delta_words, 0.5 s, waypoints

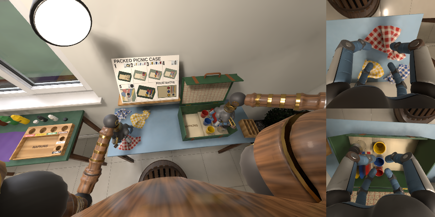R 415 766 371, 0 100 0, -80 0 60, 44, tips 0 -32 178, 31 0 177, 0 31 177, -31 0 177. L -305 856 280, 0 100 0, -68 0 -73, 79, tips 0 50 178, 49 0 178, 0 -49 178, -48 0 178. Base. Camera 1008, 0 84 54, 100 0 0

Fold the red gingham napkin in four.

R left 106 down 1 near 8 tipnear 1 ccw 6 close 2t500502499i498500500m500498500r502500500 L left 16 down 17 near 9 cw 2 close 25t500486496i480500494m500520494r520500494 B500500500
